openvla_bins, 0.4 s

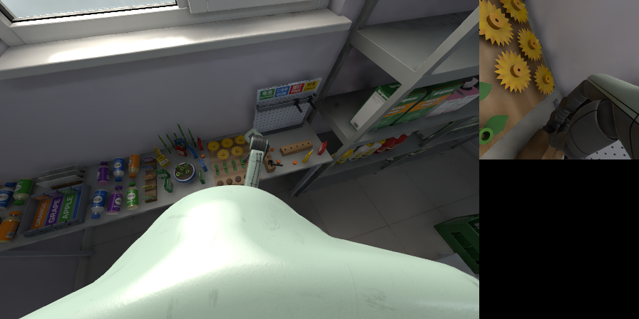R 102 -88 951, 42 24 88, -50 -74 44, 0, tips 19 46 148, 32 61 150, 9 65 149, -13 48 74. Base. Camera 1679, 0 -50 -87

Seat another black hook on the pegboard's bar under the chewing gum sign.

154 97 94 95 157 67 0 128 128 128 128 128 128 127 127 128 128 129 126 128 128 128
